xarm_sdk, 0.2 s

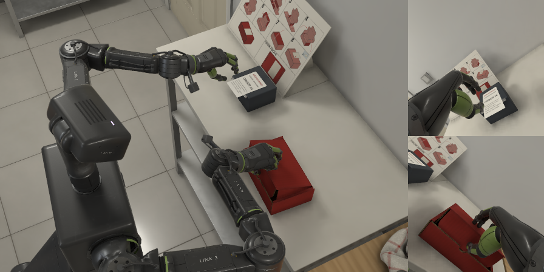R 513 71 957, 39 0 -92, 90 20 38, 45, tips 15 17 124, 24 77 125, 6 76 125, -10 41 65, -21 39 59. L 520 405 1013, 53 7 -85, -84 -11 -53, 26, tips 15 -26 124, 24 -67 126, 7 -67 125, -10 -40 66, -21 -39 59. Base. Camera 89 -696 2244, 18 58 -80, 95 -32 -2
right.set_servo_cartesian([513.3, 71.1, 956.6, 157.6, 4.2, 100.6])
right.set_gripper_position(395)
right.move_thumb(15.0, 16.6, 124.2)
right.move_index(24.0, 76.6, 125.4)
right.move_middle(5.9, 75.9, 125.0)
right.move_ring(-9.6, 40.7, 65.0)
right.move_little(-20.9, 39.4, 58.7)
left.set_servo_cartesian([519.8, 404.9, 1012.9, -147.8, -0.1, -82.8])
left.set_gripper_position(232)
left.move_thumb(15.0, -26.2, 124.3)
left.move_index(23.9, -67.4, 125.6)
left.move_middle(6.7, -67.3, 125.2)
left.move_ring(-9.6, -40.4, 65.8)
left.move_little(-21.0, -39.3, 59.2)
base.move(0.0, 0.0, 0.0)

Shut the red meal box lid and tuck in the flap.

right.set_servo_cartesian([510.8, 70.1, 947.5, 163.0, 4.6, 100.5])
right.set_gripper_position(369)
right.move_thumb(15.0, 19.2, 124.0)
right.move_index(24.0, 75.8, 124.7)
right.move_middle(6.0, 74.7, 124.8)
right.move_ring(-9.7, 40.7, 64.3)
right.move_little(-21.0, 39.5, 58.3)
left.set_servo_cartesian([520.2, 405.2, 1012.6, -147.8, -0.1, -82.8])
left.set_gripper_position(230)
left.move_thumb(14.9, -26.0, 124.5)
left.move_index(23.9, -67.3, 125.6)
left.move_middle(6.6, -66.8, 125.2)
left.move_ring(-9.6, -40.4, 65.9)
left.move_little(-20.8, -39.3, 59.3)
base.move(0.0, 0.1, 0.0)
